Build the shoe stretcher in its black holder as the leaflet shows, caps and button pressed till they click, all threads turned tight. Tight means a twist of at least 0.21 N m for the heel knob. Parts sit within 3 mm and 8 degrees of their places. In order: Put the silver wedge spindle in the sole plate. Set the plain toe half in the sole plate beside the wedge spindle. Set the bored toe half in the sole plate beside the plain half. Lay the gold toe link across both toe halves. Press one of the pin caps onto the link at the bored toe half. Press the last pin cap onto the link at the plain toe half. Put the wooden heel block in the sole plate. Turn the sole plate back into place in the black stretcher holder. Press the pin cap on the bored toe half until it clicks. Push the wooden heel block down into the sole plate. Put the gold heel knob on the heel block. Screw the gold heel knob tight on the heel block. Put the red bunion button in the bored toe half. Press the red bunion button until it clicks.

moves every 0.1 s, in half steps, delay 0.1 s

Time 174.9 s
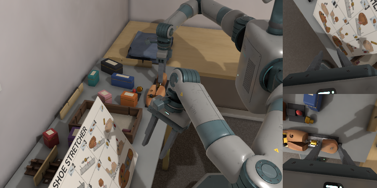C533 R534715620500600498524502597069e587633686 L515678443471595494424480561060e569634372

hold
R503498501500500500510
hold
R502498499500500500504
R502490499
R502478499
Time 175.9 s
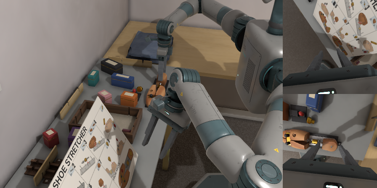C533 R534709620500600497524503597083e588632686 L515678443471595494424480561060e569634372

R502450499
R503460501
R502472499
hold
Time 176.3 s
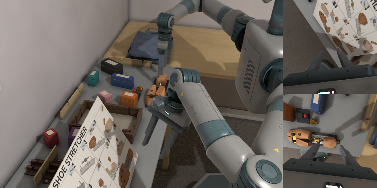C533 R534702620500600497524503597086e589630687 L515678443471595494424480561060e569634372

hold
hold
R502498499
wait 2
R484494487503492498488
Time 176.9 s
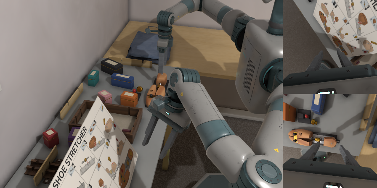C533 R534700620500600497524503597086e589630687 L515678443471595494424480561060e569634372

R469492475507482496478
R456492467512466492500
R456494467515454490490e398484455
R456494467517444489500
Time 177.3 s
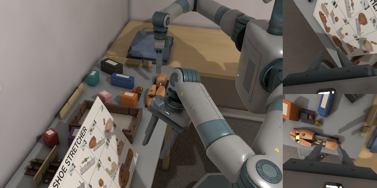C533 R529700616503600502512498599054e580629683 L515678443471595494424480561060e569634372

R457496469517440486491
R458496470515438483500
R458498470515438480500
R458496470513440477500
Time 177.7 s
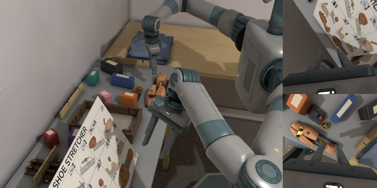C533 R521699611510599514475489596045e562627674 L515678443471595494424480561060e569634372

R460496469512440475500e412488427
R460496469511442473500
R460498469510444472500e419480419
R462500472510448472500e426474419
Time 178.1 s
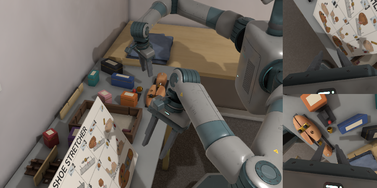C533 R514699605518595526441489580045e547625662 L515679443471595494424480561060e568634372

R463504474508454473500e434466419
R466514475506462477500e442470421
R466518475503472483500
R475524481501484490500
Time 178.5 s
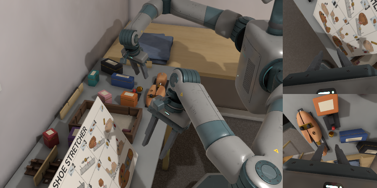C533 R507700600525590536421498561045e535620648 L515679443471595494424480561060e569634372

R485524488499492496500
R493518497
hold
R501502502
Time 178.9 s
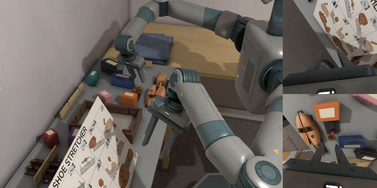C533 R504704598526589537418500557045e531621642 L515678443471595494424480561060e569634372

hold
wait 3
R504520502
R504542502
R504562502
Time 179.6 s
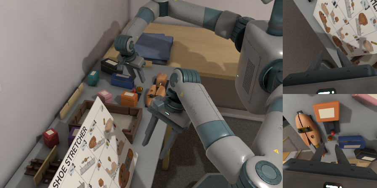C533 R504705598526589537418500557045e531622642 L515678443471595494424480561060e569634372

R503564501
R503558501
R503546501
R503528501
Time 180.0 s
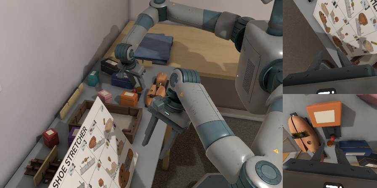C533 R504717599526589537418500557045e530629641 L515679443471595494424480561060e569634372

R503514501
hold
hold
hold
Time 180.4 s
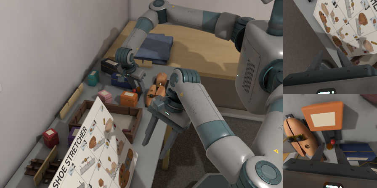C533 R504720599526589537418500557045e530630641 L515678443471595494424480561060e569634372

hold
R500500500
R500504500
R501508502
R503508501
R503506501
hold
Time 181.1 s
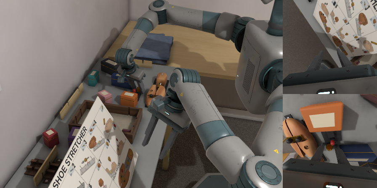C533 R504721599526589537418500557045e529631641 L515678443471595494424480561060e569634372

hold
hold
hold
R501498502500500500460
R501498502500500500460
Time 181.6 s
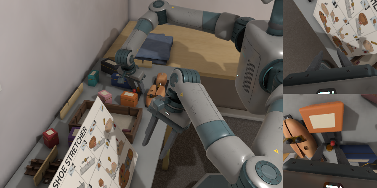C533 R504722598526589537418500557041e529631641 L515678443471595494424480561060e569634372

R501498502501500502460
R491498508502502503490
R490500507502502503490
R490500507501500504490
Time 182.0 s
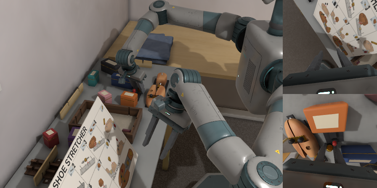C533 R506721598527589537418502557029e529632641 L515678443470595495424480561060e569634372

hold
hold
hold
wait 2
R491470508
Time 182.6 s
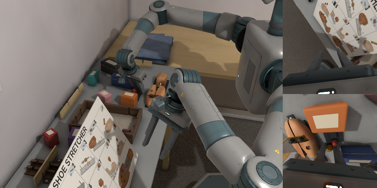C533 R506721598527589536418502557029e529632641 L515678443470595494424480561060e568634372

R490438509e504460507
R490398517502502506500e513436515
R501382523500504507500
R501398538498514523500
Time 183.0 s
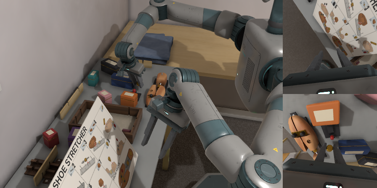C533 R504711599525590537418499557029e530626642 L514679443471595494424480561060e569633372

R496424548496524541500
R492458553491532554500
R490476550487536559500
R489486548484538559500
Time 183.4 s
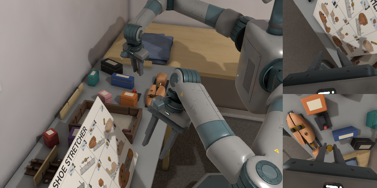C533 R503699607507595532429483568029e540618654 L515678443471595495424480561060e569634372

R489490548483538557500
R489492548480538557500
R490492550477538556500
R492492549473538557500
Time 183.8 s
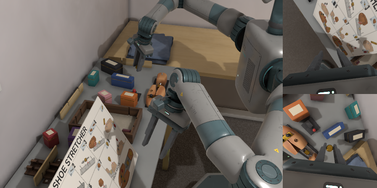C533 R501697616480595523456470585029e557620670 L515678443471595494424480561060e569634372

R492492549472538555500
R492490549469538554500
R490492550466536554500
R491496552464532553500
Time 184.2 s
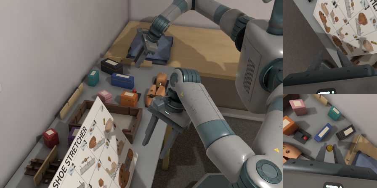C533 R498696625451586514489479597029e582628684 L515678443471595494424480561060e569634372

R492504553462528552500
R495530557467522541500
R499560556477514527500
R501580540488508515500
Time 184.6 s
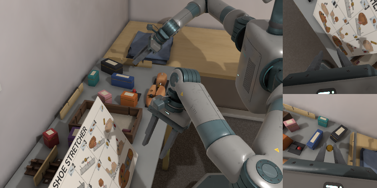C533 R497700635431572507507498600029e602634690 L515678443470595494424480561060e569634372

R501582523
R502564506
R503546501
R503524498
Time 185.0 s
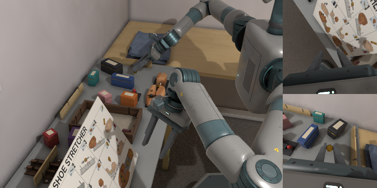C533 R497712638429570506509500600029e602636690 L515678443471595494424480561060e569634372

hold
R502500499
hold
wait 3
R500496500
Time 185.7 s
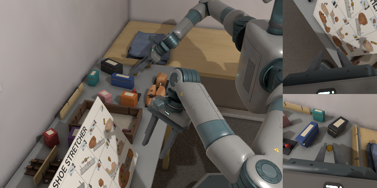C533 R497714638429571506509500600029e601636690 L515678443471595494424480561060e569634372

hold
hold
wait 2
R502500499
R502504499
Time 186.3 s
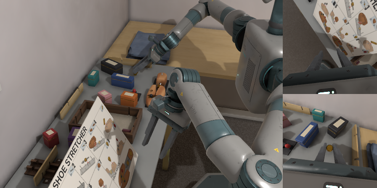C533 R497714638429571506509500600029e601636690 L515678443471595494424480561060e569634372

R502506499
R502506499
R503506498
R503506498
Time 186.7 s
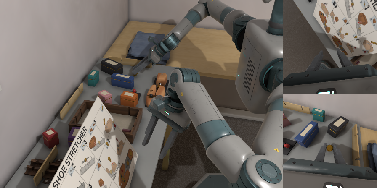C533 R497716638429571506509500600029e601637689 L515678443471595494424480561060e569634372

R502508499
R502506499
R503508501
R503506501
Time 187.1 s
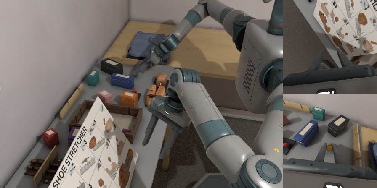C533 R497717638429571506509500600029e600637689 L515678443471595494424480561060e569634372

R503506501
R502498499
hold
hold
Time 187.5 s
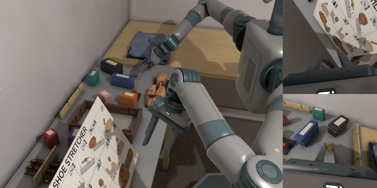C533 R497717638429570506509500600029e600637689 L515678443471595494424480561060e569634372

hold
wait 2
R503498501500500500510
R503498501500498500516
hold
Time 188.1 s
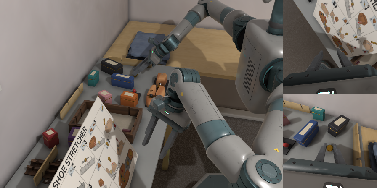C533 R497717638429571506509500600044e600637689 L515678443471595494424480561060e569634372

R502492499
R502470499
R502442499
R502420499
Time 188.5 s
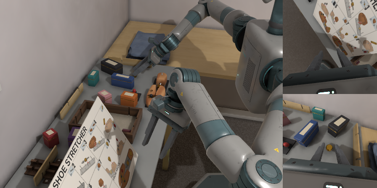C533 R497716638430571506508500600045e601637689 L515678443471595494424480561060e569634372

R502414499
R502424499
R502442499
R503464501
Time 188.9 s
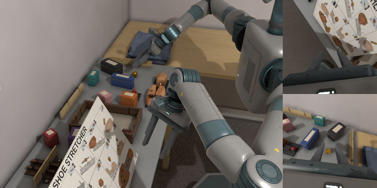C533 R497703638429571506508500600045e605634690 L515678443471595494424480561060e569634372

hold
hold
hold
hold
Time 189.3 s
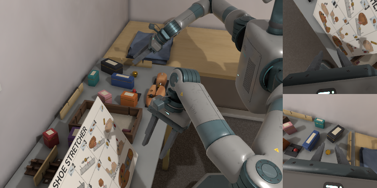C533 R497698638429571506508500600045e606634690 L515678443471595494424480561060e569634372

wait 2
R499498498509492496500
R499498498519480492500
R499498498530468487500
R500498500537458483500
R502500499540452480500
